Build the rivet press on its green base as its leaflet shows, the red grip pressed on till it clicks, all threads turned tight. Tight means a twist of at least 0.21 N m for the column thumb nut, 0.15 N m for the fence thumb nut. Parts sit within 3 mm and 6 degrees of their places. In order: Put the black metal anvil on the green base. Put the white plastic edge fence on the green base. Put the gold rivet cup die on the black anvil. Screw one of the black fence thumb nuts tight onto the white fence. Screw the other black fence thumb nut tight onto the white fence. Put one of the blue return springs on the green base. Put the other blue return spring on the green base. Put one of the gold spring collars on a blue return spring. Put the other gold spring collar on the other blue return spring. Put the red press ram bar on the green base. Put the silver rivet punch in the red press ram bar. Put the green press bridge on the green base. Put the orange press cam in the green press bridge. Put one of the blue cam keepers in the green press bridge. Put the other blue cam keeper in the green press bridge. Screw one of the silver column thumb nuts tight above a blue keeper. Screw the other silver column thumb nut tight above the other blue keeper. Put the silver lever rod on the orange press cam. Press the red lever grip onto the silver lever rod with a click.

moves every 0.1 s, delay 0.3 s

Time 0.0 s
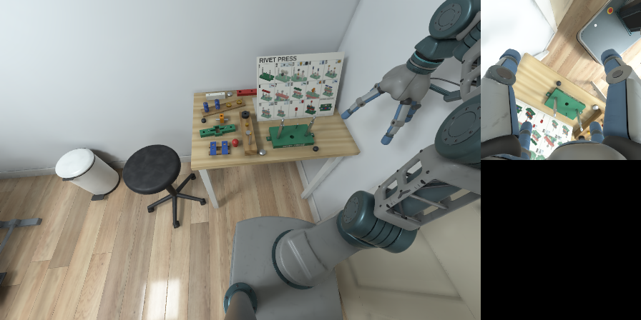C558 R608603356500600500400500510160t500407658i593500658m500593658r407500658e586547290 E504558

hold
R500497500e500497500
R500490500e500490500
R500482500e499482500
R500475500e496478500
R500473500e495476500
R500474500e498477500
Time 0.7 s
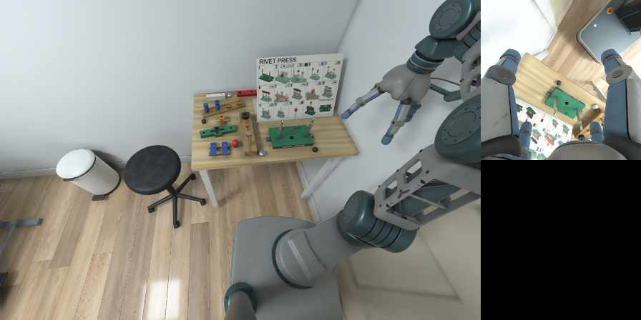C558 R608603356500600500400500509160t500407658i593500658m500593658r407500658e586547290 E504558

R500478500e504478500
R500486500e506485500
hold
hold
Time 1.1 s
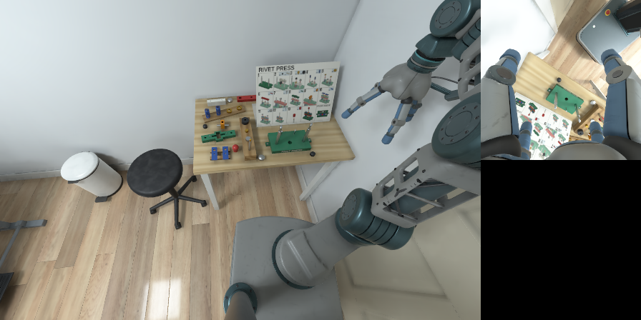C558 R608602356500600500400500509160t500407658i593500658m500593658r407500658e586547290 E504558

hold
hold
B500500501
R500500500 B500500510
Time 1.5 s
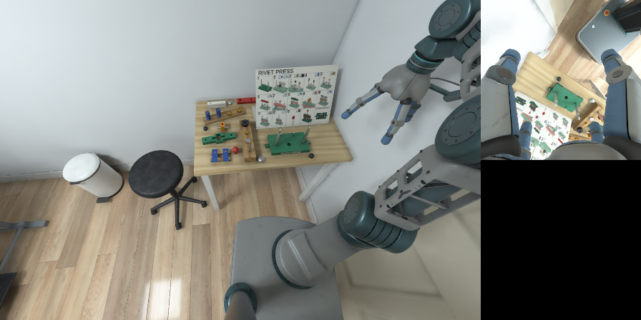C558 R608603356500600500400500510160t500407658i593500658m500593658r407500658e586547290 E504558

B500500527
B500500545
R498499501 B500500555
B500500555
B500500546
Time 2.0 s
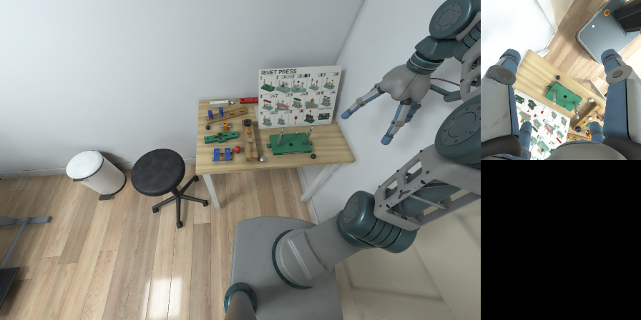C558 R608603356500600500400500509160t500407658i593500658m500593658r407500658e586547290 E504558

B500500529
B502500510
R502501499 B509500499
B521500497
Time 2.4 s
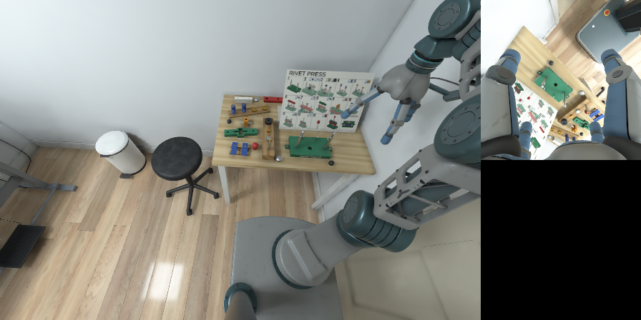C558 R608603356500600500400500509160t500407658i593500658m500593658r407500658e586547291 E504558

R500501502 B535500498
B546500499
B554500499
B559500499
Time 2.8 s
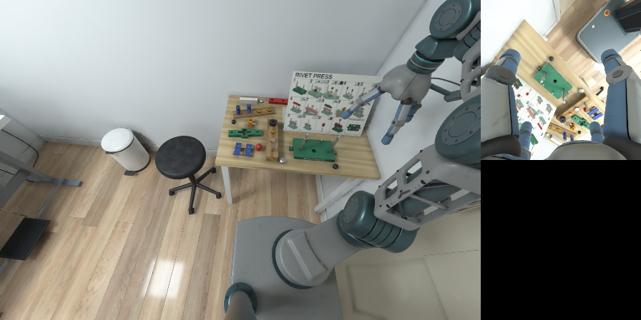C558 R608603356500600500400500510160t500407658i593500658m500593658r407500658e586547293 E504558

B561500499
B559500500
B555500500
B548500500
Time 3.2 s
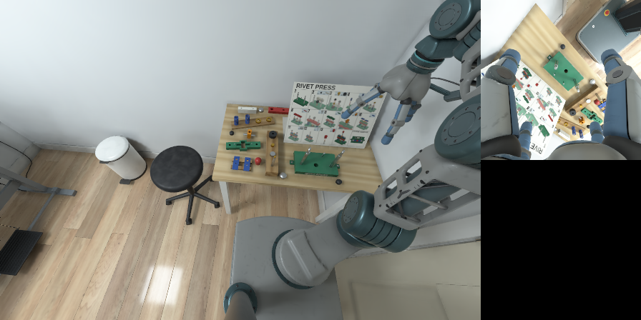C558 R608603356500600500400500509160t500407658i593500658m500593658r407500658e586547294 E504558

B537500499
B524500499
B511500500
R500499498
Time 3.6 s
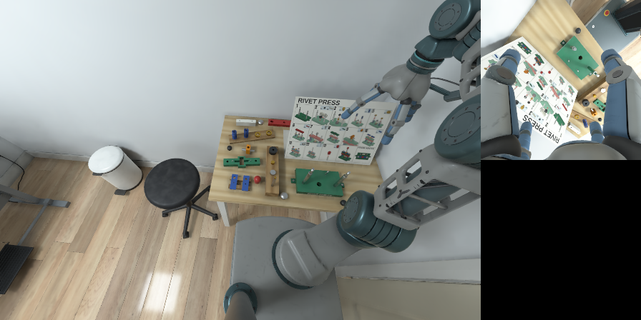C558 R608603356500600500400500509160t500407658i593500658m500593658r407500658e586547291 E504558

hold
hold
hold
E495499
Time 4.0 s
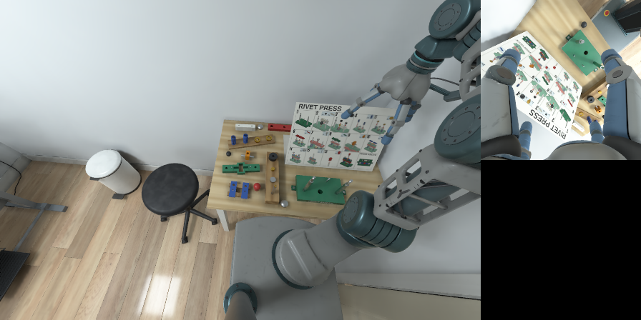C558 R608603356500600500400500509160t500407658i593500658m500593658r407500658e586547290 E504558

E474495
E442489
E413483
E398480
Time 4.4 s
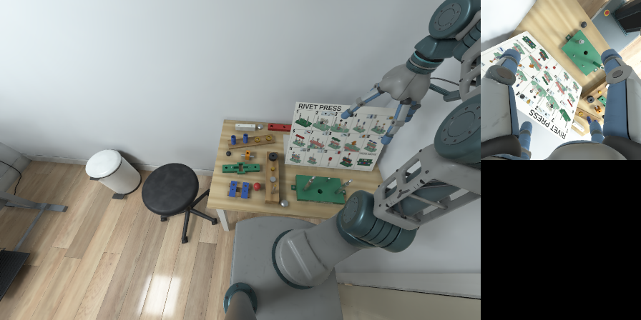C558 R606603357500600500400500508160t500407658i593500658m500593658r407500658e585547291 E504558

E403481
E428486
hold
hold
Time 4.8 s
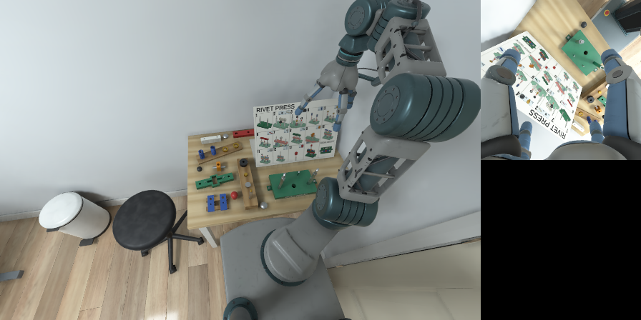C554 R557604386500600500404500473160t500407658i593500658m500593658r407500658e561548317 E483554

hold
hold
hold
hold
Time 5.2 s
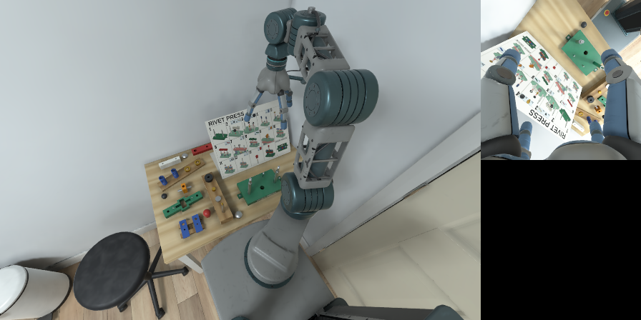C552 R527604394500600500411500455160t500407658i593500658m500593658r407500658e544548327 E472552

hold
R493504498t500512500i488500500m500488500r512500500e510504507
R484509494500501500500e516509511
R477516490500503500500t500511499i489500499m500489499r511500499e513516513
R470522488500506501500t500510499i490500499m500490499r510500499e505521511
R464527486500508501500t500512500i489500500m500489500r511500500
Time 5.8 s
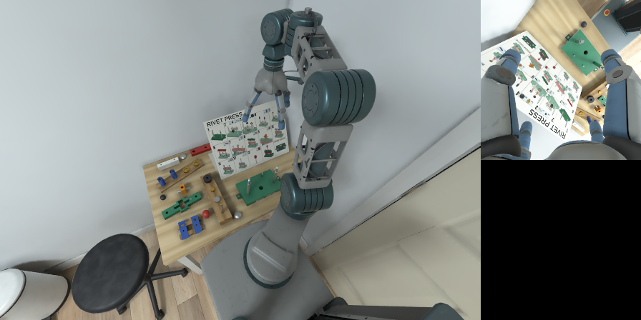C552 R525605394500600500411500455154t500414658i587500658m500587658r413500658e547550329 E472552

R460531484500510501500t500513500i488500500m500488500r512500500
R456533483500512501500t500513500i488500500m500488500r512500500
R455533483499513501500t500512500i488500500m500488500r512500500
R456533483499513501500t500512500i488500500m500488500r512500500
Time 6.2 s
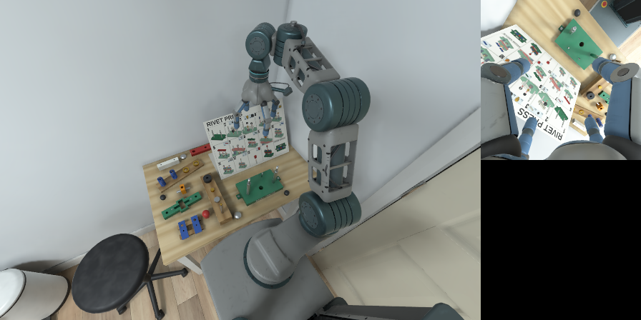C552 R510616388501600501406501465122t500430657i572500658m500572658r428500658e546561333 E472552

R457533483500512501500t500512500i488500500m500488500r512500500
R458534483500512500500t500512500i488500500m500488500r512500500
R459535484500513500500t500512500i488500500m500488500r512500500
R460537486500513501500t500512500i488500500m500488500r512500500
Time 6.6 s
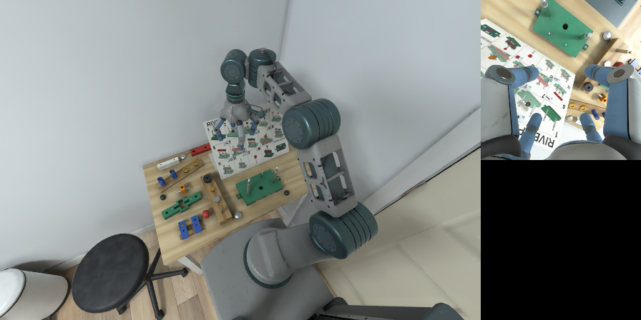C552 R494628382500600500402500482096t500444657i559500658m500559658r441500658e536574332 E472552

R463539486501512501500t500511500i488500500m500488500r512500500
R466542486501512500500t500505500i488500500m500488500r512500500
R469545488500512500500t500504500i494500500m500494500r506500500
R474547491500511501500t500501500i498500500m500498500r502500500
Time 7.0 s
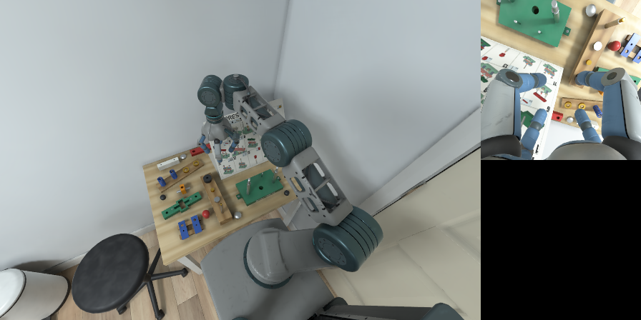C552 R476643376500600500400500500067t500460657i545500658m500545658r455500658e525589331 E472552

R481548493500509501500t500507498i491500497m500491497r509500497
R488542495500506501500t500501500i498500500m500498500r502500500
R494531498t500505498i491500497m500491497r509500497
R499518500t500497501i502500501m500502501r498500501
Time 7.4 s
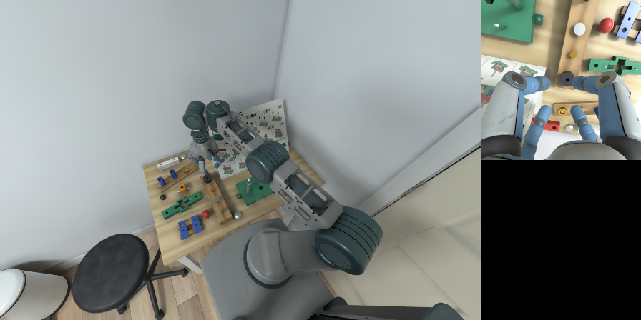C552 R464665371500600500402501518051t500466657i536500657m500536657r464500657e518609331 E472552

R501508500
hold
hold
hold
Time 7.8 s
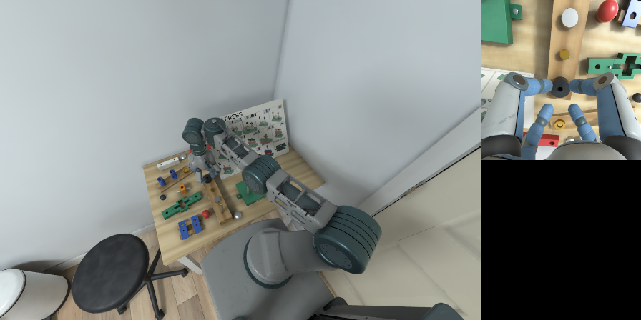C552 R462674371500600500402500520046t500467657i532500656m500532656r468500656e517618331 E472552

hold
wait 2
Re500501496
R500502500e499503492
R500508500
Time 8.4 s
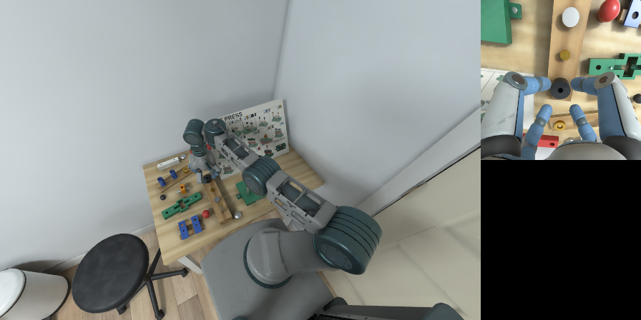C552 R462674371500600500402500520051t500465657i535500657m500535657r465500657e518618331 E472552

R500515500e499513491
R500516502499500500500e499511491
R500516500
R499510500
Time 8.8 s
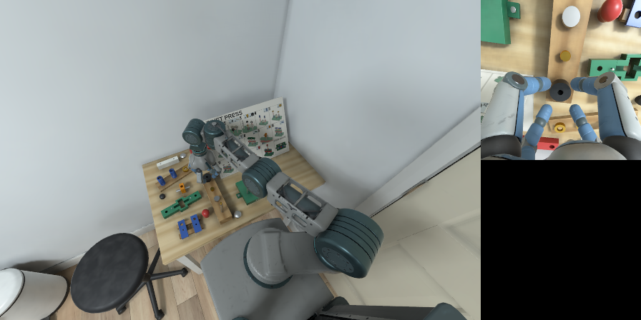C552 R462676371500600499402500520051t500465657i535500657m500535657r465500657e517619328 E472552

hold
hold
hold
hold
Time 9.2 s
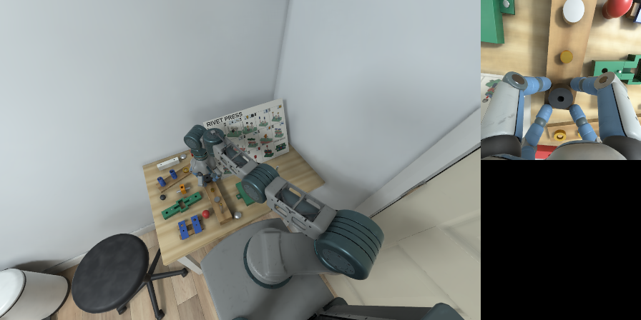C552 R462682371500600498402500520051t500465657i535500657m500535657r465500657e517622327 E472552

hold
Rt500505500i495500500m500495500r505500500
hold
Rt500505500i495500500m500495500r505500500
Rt500505500i495500500m500495500r505500500
Rt500505500i495500500m500495500r505500500
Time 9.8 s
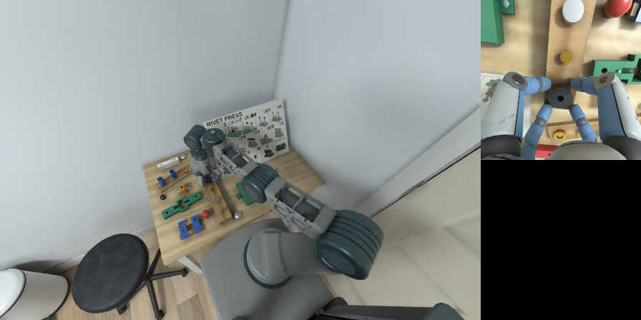C552 R462681371500600499402500520044t500468657i532500657m500532657r468500657e517623327 E472552

Rt500501500i495500500m500495500r505500500
Rt500501500i499500500m500499500r501500500
Rt500507497i491500496m500491496r509500496
Rt500512495i483500492m500484492r516500492
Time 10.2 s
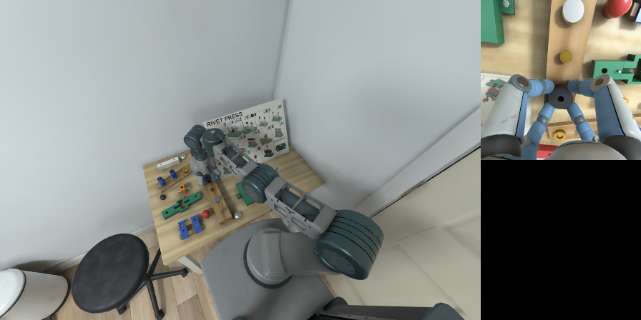C552 R462681371500600499402500520036t500472658i528500658m500527658r473500658e517623327 E472552

Rt500515493i478500489m500479489r521500489
Rm500480490r520500490
Ri480500490
Rr519500491
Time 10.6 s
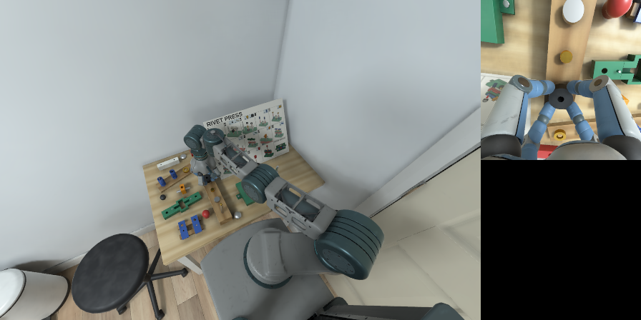C552 R462682371500600499402500520033t500474657i526500657m500526657r474500657e517623327 E472552

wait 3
R500498500
R501489500
R501478499501500500500
R500466499502500500500
R500458500
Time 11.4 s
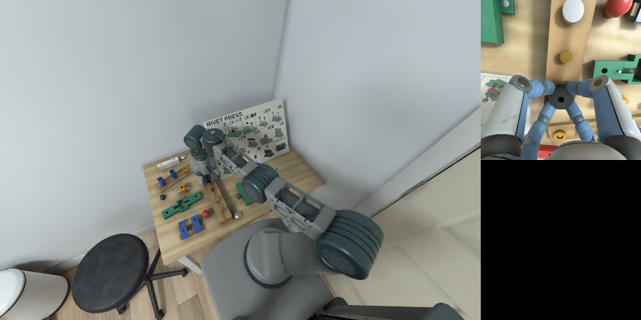C552 R462681371500600499402500520032t500474657i526500657m500525657r475500657e517621327 E472552

R500457500
R500462500
R500477500
hold
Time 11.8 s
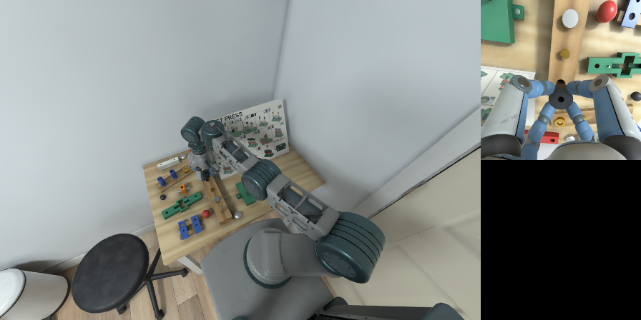C552 R462664371500600500402500520032t500474657i526500657m500525657r475500657e517609326 E472552

R500499500
hold
hold
R501499500
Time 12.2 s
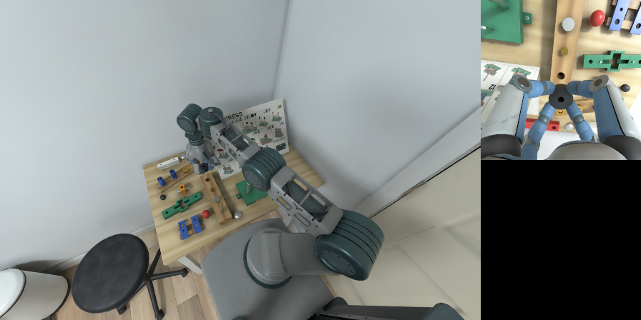C552 R462659371500600500402500520032t500474657i526500657m500525657r475500657e517603326 E472552

R502497502
R504492506
R508487511500501500500
R513483514500502500500
R517481515499502500500e509479504
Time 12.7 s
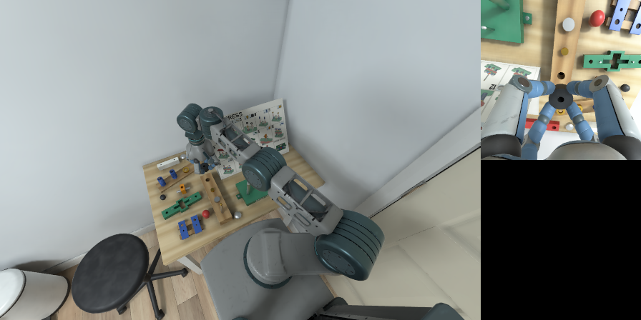C552 R463657372500600500402500520032t500474657i526500657m500525657r475500657e518602327 E472552

R518482513e508479497
R516485509500501500500e506480495
R513488506500502500500e506480494
R511490505e506477497
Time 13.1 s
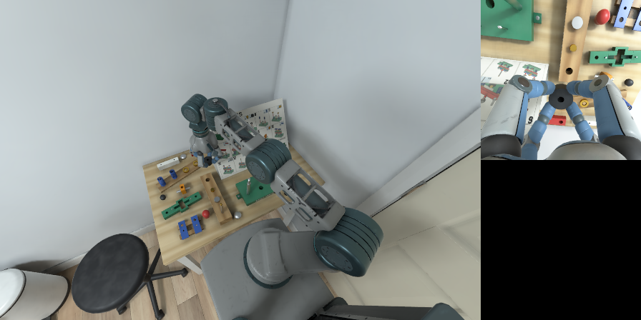C552 R468651377500600500403500523032t500474657i526500657m500525657r475500657e521593328 E472552

R511491505e508473499
R513491504500501500500e511469500
R517490503e513466501
R521489502500502500500e516466499
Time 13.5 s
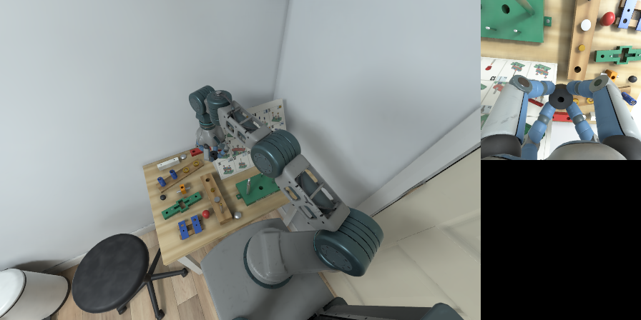C552 R474647379500600499403500524032t500474657i526500657m500525657r475500657e524583327 E472552

R524489501e517466499
R527489500500502500500e519466498
R530491498e521468495
R533493495500502499500e521471492
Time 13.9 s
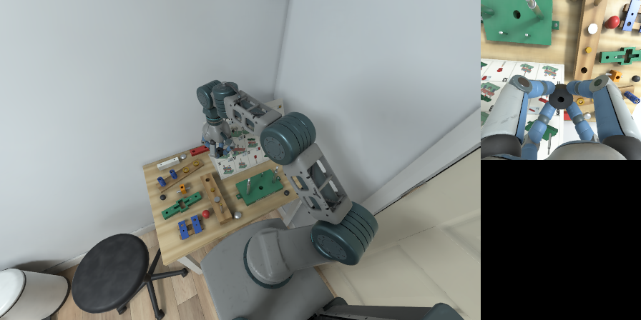C552 R483643381499600499404499527032t500474657i526500657m500525657r475500657e530569327 E472552

R535495491500502499500e522474488
R536498489499502500500e523477487
R536500487499502500500e522481485
R535503485e520485483
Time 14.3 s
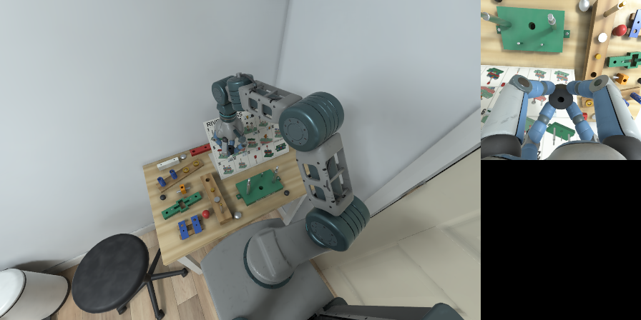C552 R494640379499600500404499529032t500474657i526500657m500525657r475500657e539556323 E472552

R533505483500501499500t500512495r519499491e518488482
R531506482499502499500e516491482
R528507483e514494483
R525508484e512495485
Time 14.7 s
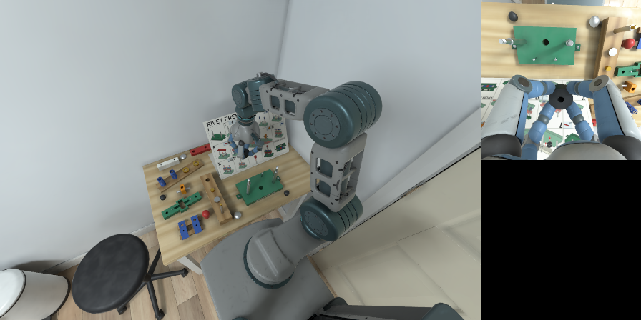C552 R509641373499600500405499531032t500474657i526500657m500525657r475500657e548550316 E472552

R522508485e510497485
R518507487500501500500
R514505489
R509504493
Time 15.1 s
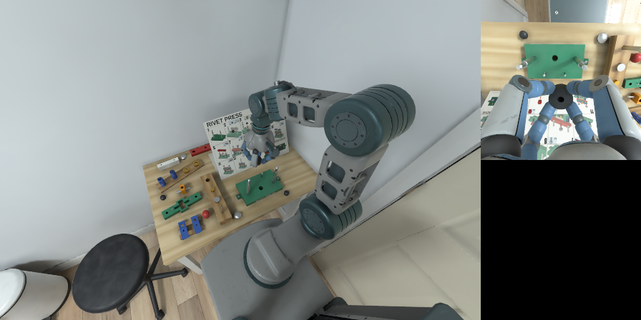C552 R520645366499600499405500532032t500474657i526500657m500525657r475500657e553548309 E472552

R505502495
hold
hold
R500500501
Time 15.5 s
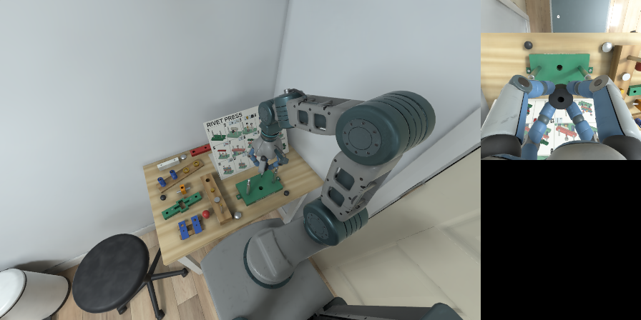C552 R526647362499600499406499533032t500474657i526500657m500525657r475500657e555548306 E472552

hold
hold
R500491499
R500483499
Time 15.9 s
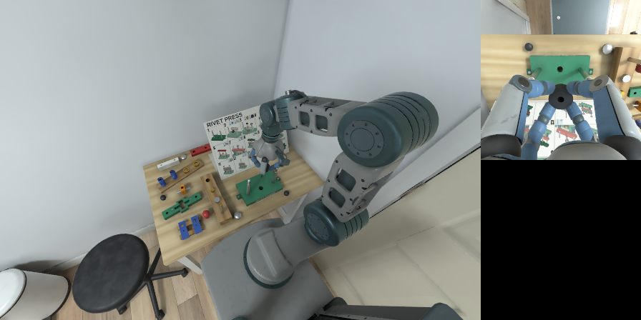C552 R526647362499600499406500533032t500474657i526500657m500525657r475500657e555548306 E472552

R500483500
R500490500
R500508500
R500525500
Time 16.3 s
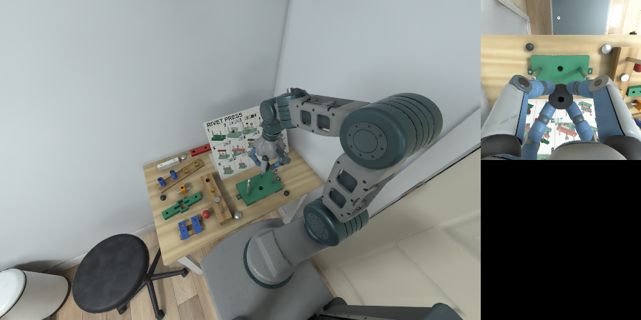C552 R526643362499600499406499533032t500474657i526500657m500525657r475500657e556548304 E472552

R500539500
R500546500
R500549500
R501549500
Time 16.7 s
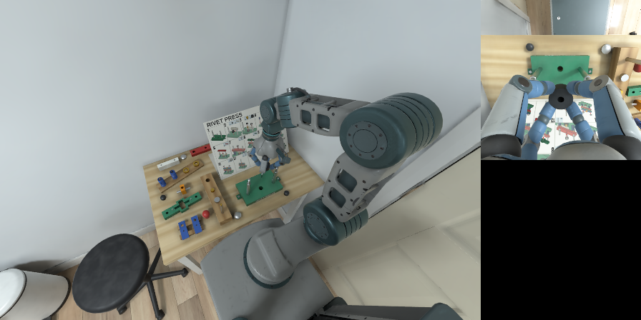C552 R526649362499600499406500533032t500474657i526500657m500525657r475500657e554548308 E472552

R501547500
R500542499i480499490r519499491e485517526
R500532499i480499490r519499491e489515520
R500521499i480499490r519499491
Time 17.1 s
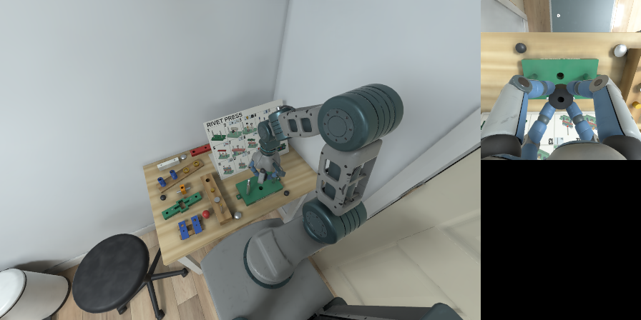C552 R526670362499600499406500533032t500474657i526500657m500525657r475500657e548552321 E472552

R500510501i480499490r519499491
Ri480499490r519499491
R500499500i480499490r519499491
Ri480499490r519499491
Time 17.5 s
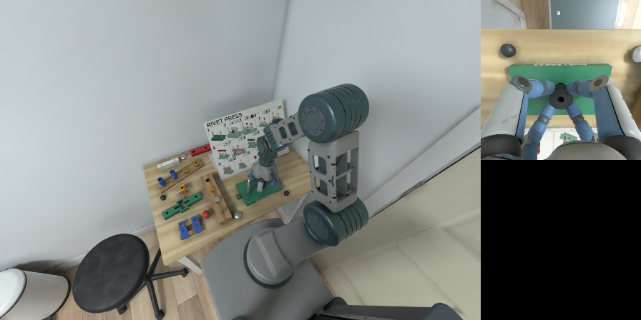C552 R526682361499600499406500533032t500474657i526500657m500525657r475500657e545557327 E472552

Ri480499490r519499491
R500500500i480499490r519499491
R500501500i480499490r519499490
R499503500i480499490r519499490
R499504500i480499490r519499491
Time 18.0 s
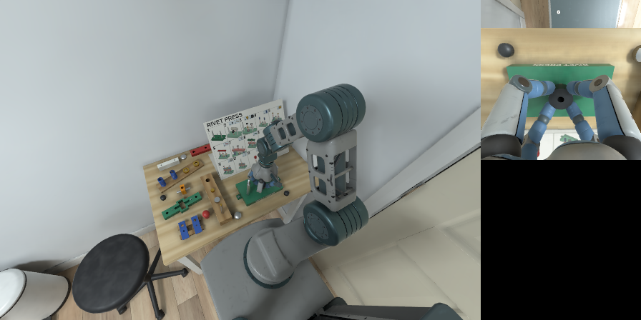C552 R526683362499600499406500533032t500474657i526500657m500525657r475500657e545557327 E472552

R500504500i480499490r519499491
R500504500i480499490r519499491
R500504500i480499490r519499491
R500504500i480499490r519499491
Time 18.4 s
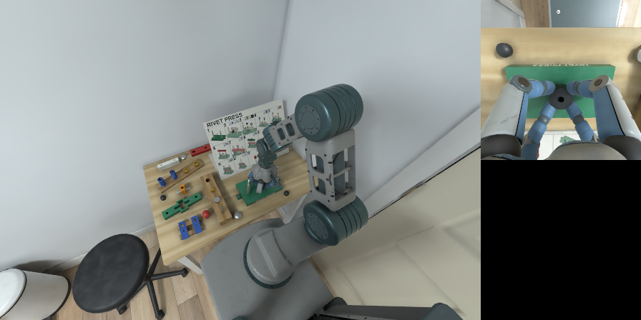C552 R526684362499600499406500533032t500474657i526500657m500525657r475500656e544558329 E472552

R500504500i480498490r519498491
R500505499i480498490r519498491
R500505500i480498490m501480490r519498491
R500504500i480498490m501480490r519498491
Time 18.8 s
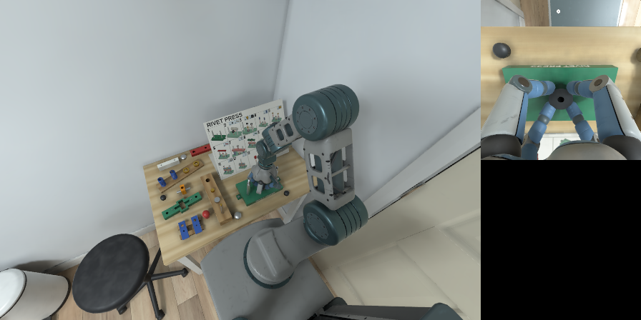C552 R526686362499600499406500533032t500474657i526500657m500525657r475500656e543559330 E472552

R500503500i480498490m501480490r519498491
Ri480498490m501480490r519498491
Ri480498490m501480490r519498491
Ri480498490m501480490r519498491
